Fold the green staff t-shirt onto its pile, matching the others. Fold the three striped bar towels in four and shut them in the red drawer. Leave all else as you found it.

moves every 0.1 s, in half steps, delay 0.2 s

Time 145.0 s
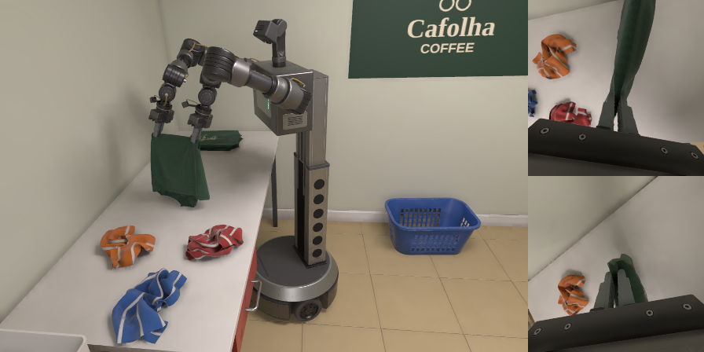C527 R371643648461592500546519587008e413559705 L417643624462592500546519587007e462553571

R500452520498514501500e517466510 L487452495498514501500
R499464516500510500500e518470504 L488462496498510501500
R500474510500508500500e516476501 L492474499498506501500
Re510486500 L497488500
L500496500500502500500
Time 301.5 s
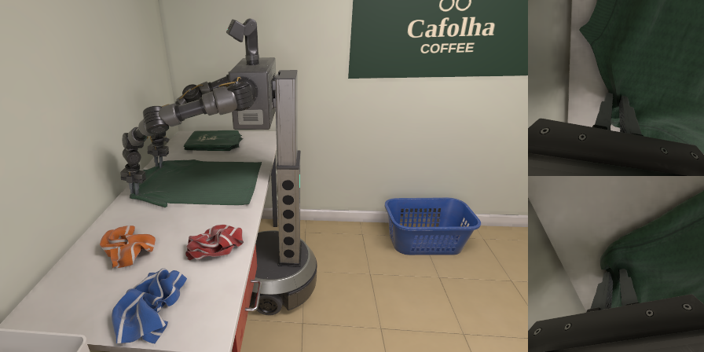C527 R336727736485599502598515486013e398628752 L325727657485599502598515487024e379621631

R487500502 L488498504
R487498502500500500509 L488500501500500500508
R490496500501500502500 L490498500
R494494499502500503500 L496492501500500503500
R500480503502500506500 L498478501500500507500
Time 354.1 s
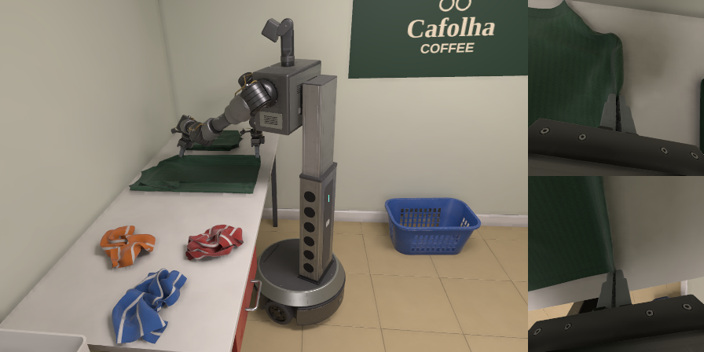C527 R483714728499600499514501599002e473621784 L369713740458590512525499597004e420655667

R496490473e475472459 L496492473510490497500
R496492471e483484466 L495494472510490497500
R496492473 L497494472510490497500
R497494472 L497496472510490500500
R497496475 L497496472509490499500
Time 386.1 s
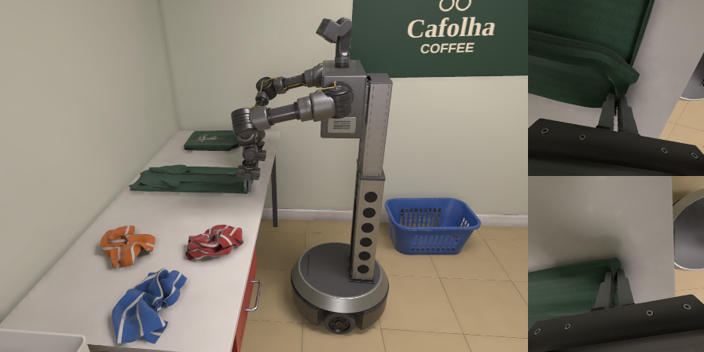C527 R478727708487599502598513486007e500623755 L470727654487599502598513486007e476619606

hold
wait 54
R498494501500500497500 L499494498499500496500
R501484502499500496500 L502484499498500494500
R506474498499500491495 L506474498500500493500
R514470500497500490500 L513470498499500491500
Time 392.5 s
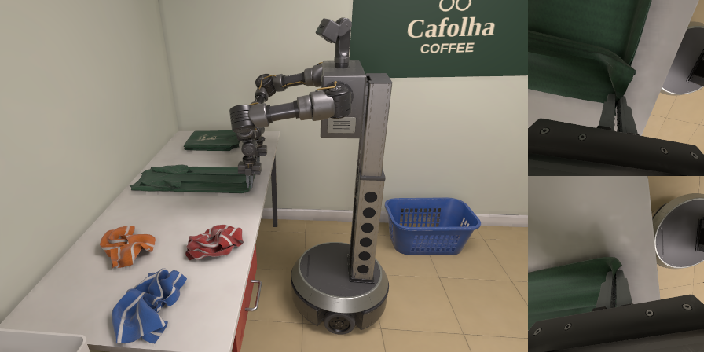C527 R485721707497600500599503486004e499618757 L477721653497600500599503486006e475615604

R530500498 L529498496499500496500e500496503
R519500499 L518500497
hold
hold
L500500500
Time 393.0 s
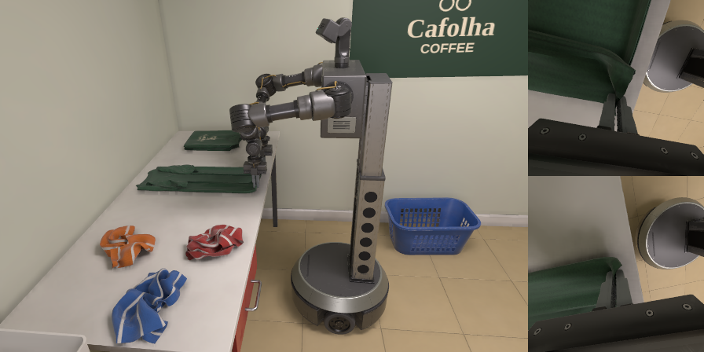C527 R490721707500600500599501486004e500619758 L482721653500600500599500486006e475614604

hold
hold
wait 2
R509500499 L509500499
R520500498 L520500498
R537500496 L537500496
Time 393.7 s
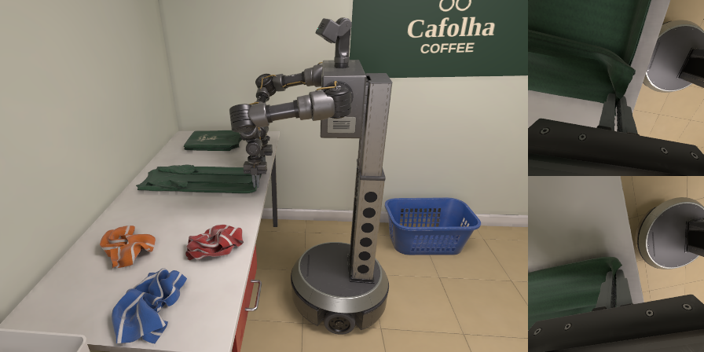C527 R491721707500600500599500486004e500619758 L483721653500600500599500486006e475614604

R545500495 L545500495
R551500493 L553500494
R554500493 L554500493
R557500494 L556500492
R557500494500500497500e500508493 L556500492
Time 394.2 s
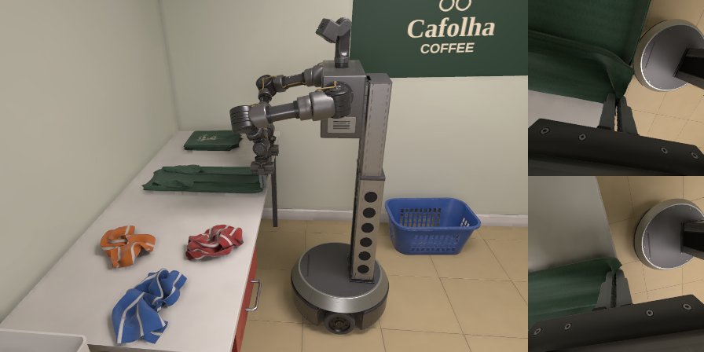C527 R503721705499600500599501486004e500621758 L495721651500600500599500486006e475616605

R557500494e497506490 L557500494
R556500492e498510487 L557500494
R551502493e499512488 L553502494
R545500495 L545500495
R534500496 L534500496
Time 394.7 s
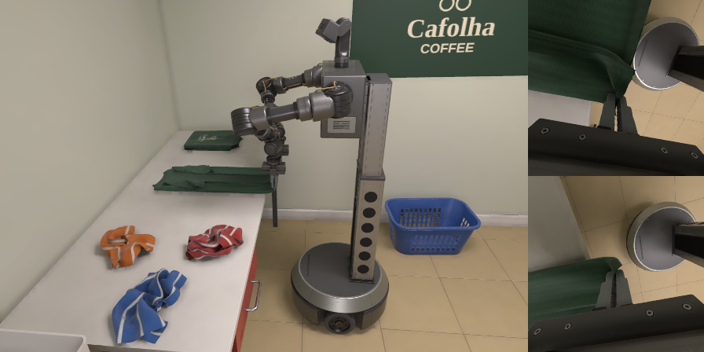C527 R516721704500600500599500486004e500624756 L509721650500600500599500486006e476620608

R525500497 L524500495
R512500499 L512500499
L504500499
hold
hold
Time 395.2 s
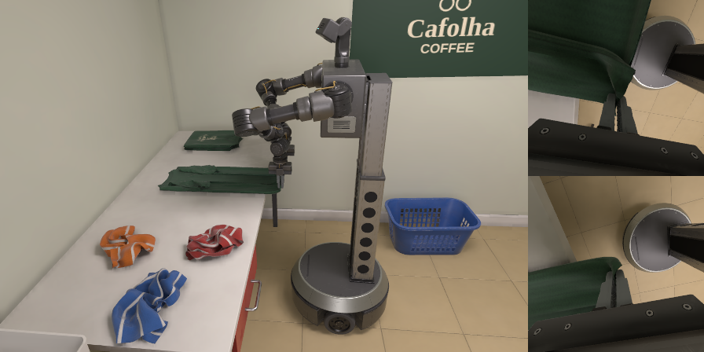C527 R521721703500600500599500486004e500625754 L513721649500600500599500486006e477621610

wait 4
R500498500 L500498500
R497488500500500503500 L497488500
R493476500 L493476500500500503500
R485460503500498507500 L484460502502500506500
R479450505501498509500 L478450503500502507500
R471442504501500509500 L471442504501500509500
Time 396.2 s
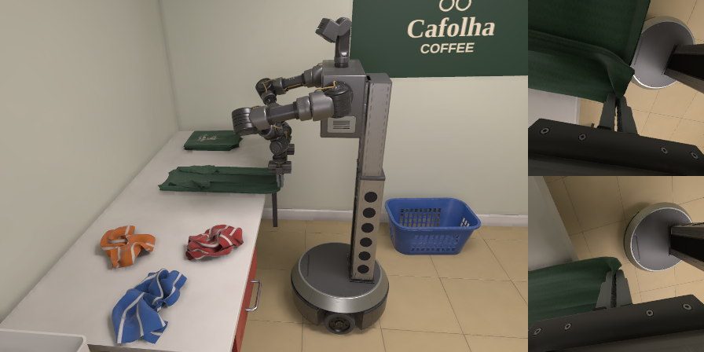C527 R519718703499600500599501486004e499622754 L512718649499600500599501486006e476617610

R465440503501500509500e488436496 L465442503501500509500e494434502
R459440505501500509500e487418492 L459442505501500509500e498432497
R455444505503500510500e489414488 L455444505500500510500e495440496
R450446506503500510500e493426497 L450446506501500512500e500446490
R450450506501500509500e502442506 L449450504501500509500
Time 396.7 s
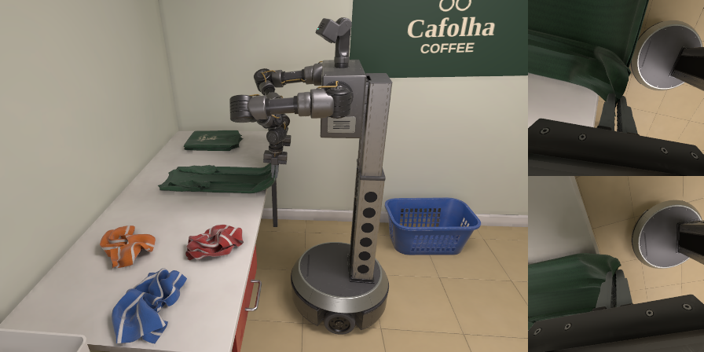C527 R511703704490600501599510486004e496604753 L503703650491600502599509486006e474602610

R446452507501500509500e505452514 L446452507501500509500
R443456506501500509500e506456515 L444456508501500509500
R446462507501500509500 L446464507501500509500
R452470505500500507500 L449470504500500507500
R461478503 L461478503
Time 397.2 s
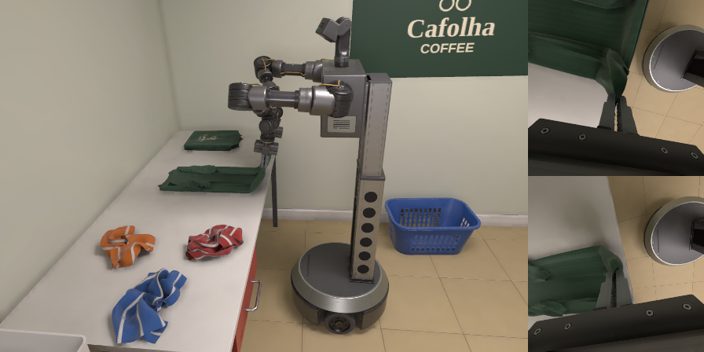C527 R498691706483598502598517487004e497592755 L490691652483599503598517486006e475591606

R472486503501500504500 L471484504501500504500
R485492503
L496496501
hold
L500500500
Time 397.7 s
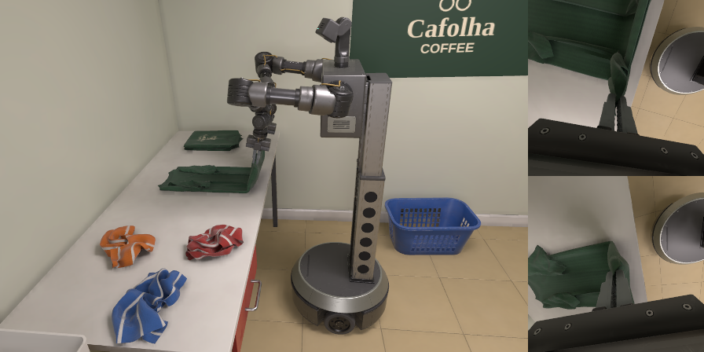C527 R490687707479598503597521487004e498589757 L482687653480598503597521486006e475588604

hold
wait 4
B502500500
B509500500
B519500500
B529500499
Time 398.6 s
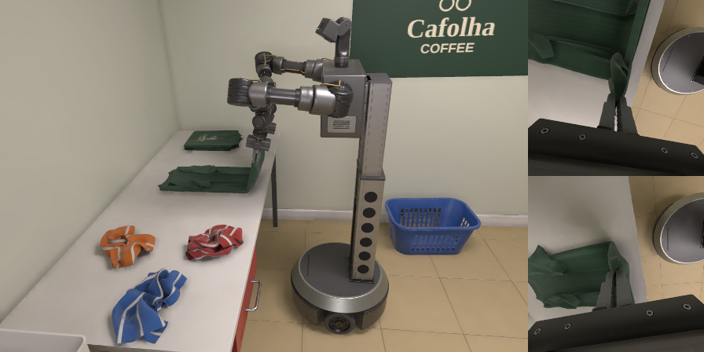C527 R490687707479598503597521487004e497590757 L482687653479598503597521486006e474588604

B539500499
B548500499
B556500499
L497500500 B561500499
B565500499
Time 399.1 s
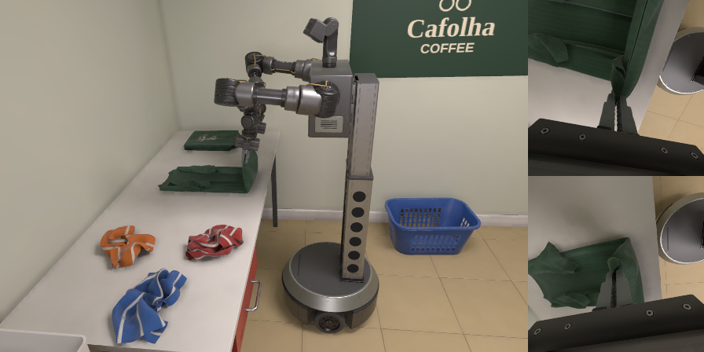C527 R471687709479598503597521487004e476590760 L464687655479598503597521486006e453588607

B569500500
B572500500
B571500500
B568500500
B565500501
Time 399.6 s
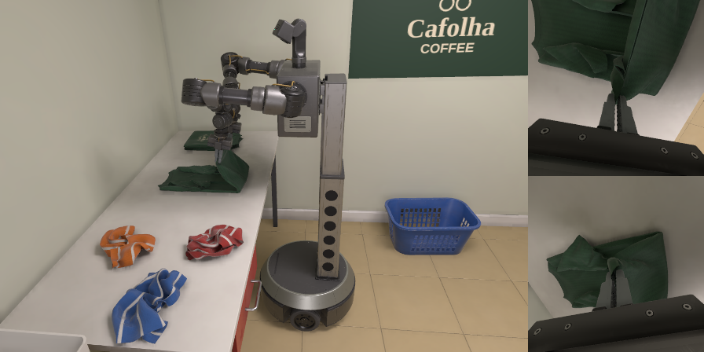C527 R436687714479598503597521487004e441589765 L429687661480598503597521486006e417588612

L504498499500500500500 B561500501
B555500500
B548500500
B539500500
B530500500
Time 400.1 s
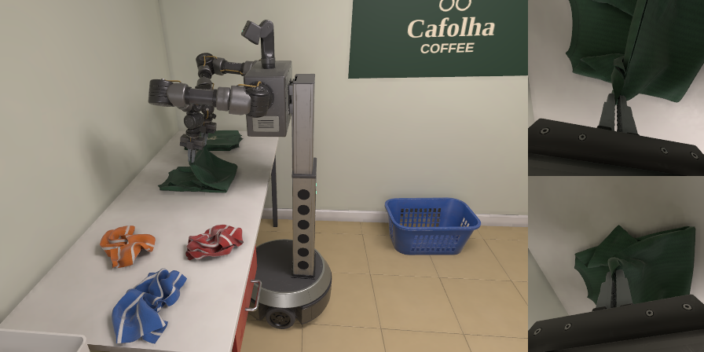C527 R405687719479598503597521487004e411589770 L397687665480598503597520486006e387588616

B520500500
B509500500
hold
hold
hold
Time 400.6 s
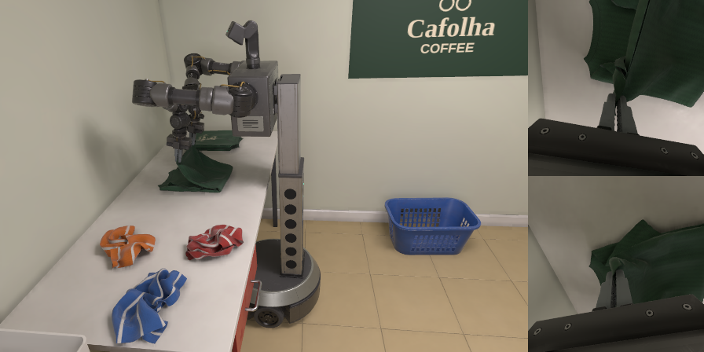C527 R393687721480598503597521487004e402590771 L385688667480598503597520486006e378588618

hold
hold
hold
hold
hold
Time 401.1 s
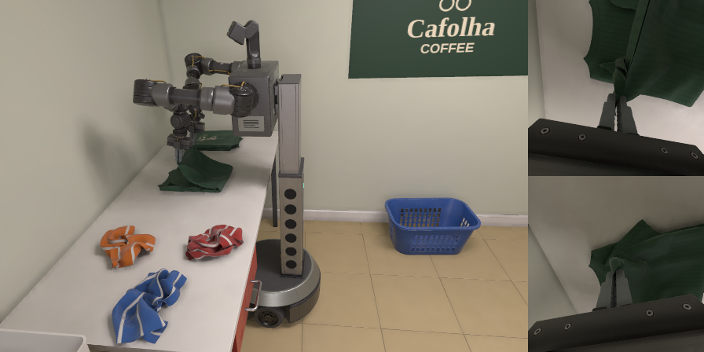C527 R394687721479598503597521487004e402590771 L386687667480598503597520486006e378588618

hold
hold
hold
hold
hold
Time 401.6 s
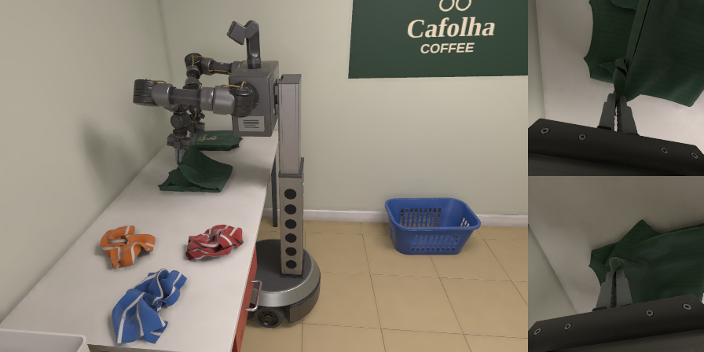C527 R394687721479598503597521487004e402590771 L386687667480598503597520486006e378588617

hold
hold
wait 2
R493506500 L491506501
R484514502500500503500 L483512500500500503500
R471522501501500504500 L473522500501500504500
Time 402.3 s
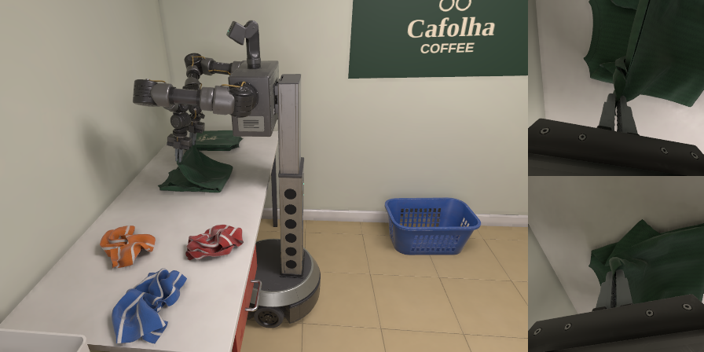C527 R394687721479598503597521487004e402590771 L386687667480598503597520486006e378588617

R464528501502502506500 L466528500502500506500
R460536499502502506500 L460534499502500506500
R458540500500500507500 L458538500500500507500
R460542499500500507500 L461542501500500507500
R462542502500500507500 L464544501500500507500
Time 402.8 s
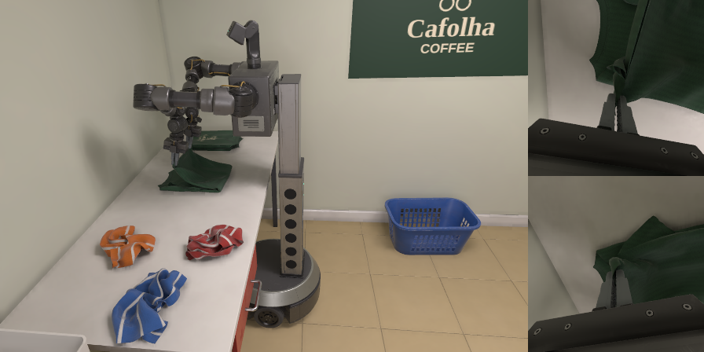C527 R386694721476597504596524486004e401597770 L378694667476597504596524486006e378595616

R467546502501500509500 L466544500501500509500
R468546500501500509500 L467546499503500508500
R470548499501500509500e499538488 L468548500503500508500
R470550499500500507500e500534486 L470550499501500509500
R474550501500500507500e501538492 L474550501500500507500
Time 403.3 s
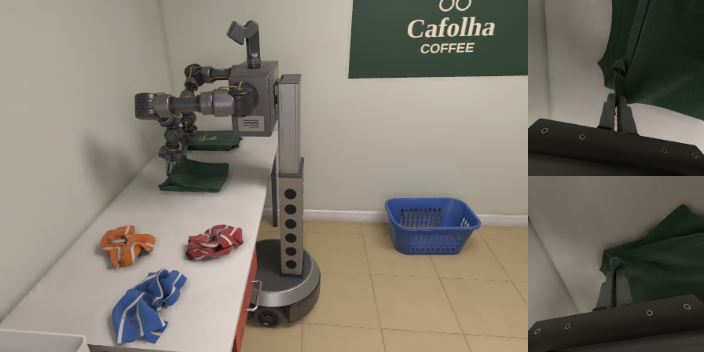C527 R376707721470595505594531487004e400607769 L368707667470595505594531486006e378605615

R477550502500500507500e503540493 L477550502500500507500
R482548503500500507500 L480548502502500506500
R483542500500500507500 L486542500502500506500
R490532500 L490532500
R493522500501500504500 L493522500501500504500
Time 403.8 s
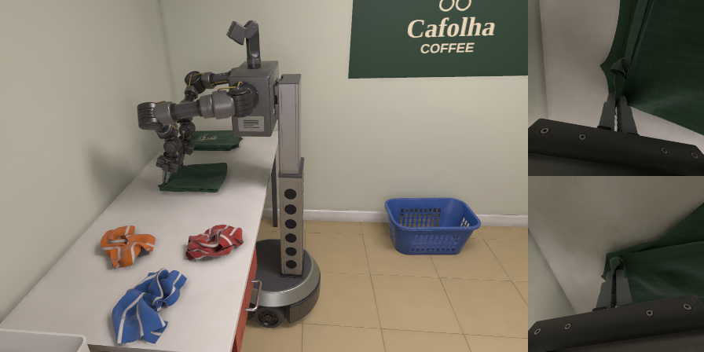C527 R371718721465594505593535487004e401616767 L363718667465594505593535487006e379615616

L497512502
hold
R500500500
hold
hold
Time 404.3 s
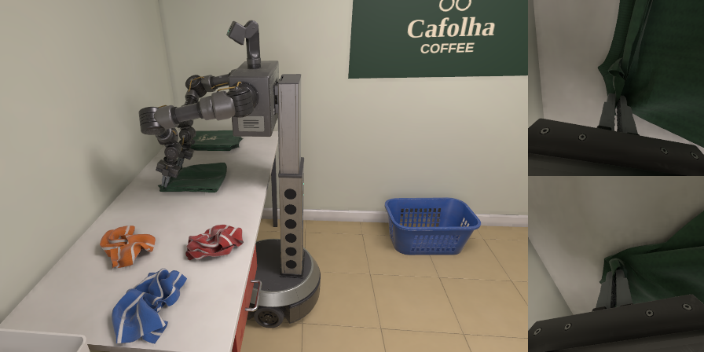C527 R370722721463593505592537487004e401618766 L362722668463593505592538487006e379617617

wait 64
R498502501 L497500500
R494504502500500500514 L494502499500500500512
hold
hold
hold
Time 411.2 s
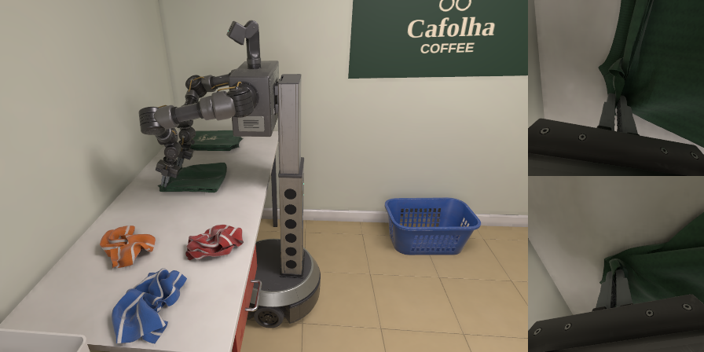C527 R369722722463593505592537487014e401619766 L361722667463593505592537487006e379617616

hold
hold
hold
hold
hold
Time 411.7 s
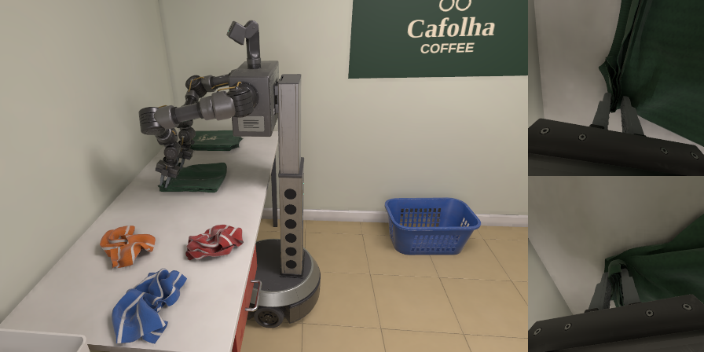C527 R369722721463593505592537487018e401619766 L361722667463593505592538487018e379617616

L500500500
R497500500 L498500501
R491500501 L490500503
R482500503 L482500503
R473500504 L473500504
R469500505 L469500505
R469498505 L467498506
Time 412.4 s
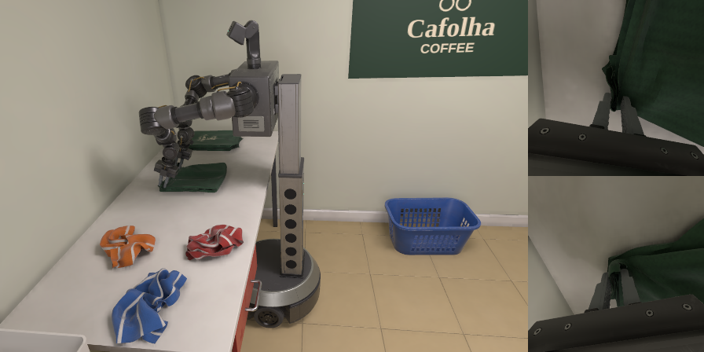C527 R366723722463593505592537487018e401619766 L358722668463593505592537487018e379617617

R469494505 L469494505
R471488504 L472488503
R477484502e495484493 L477484502
R487488502 L487488502
hold
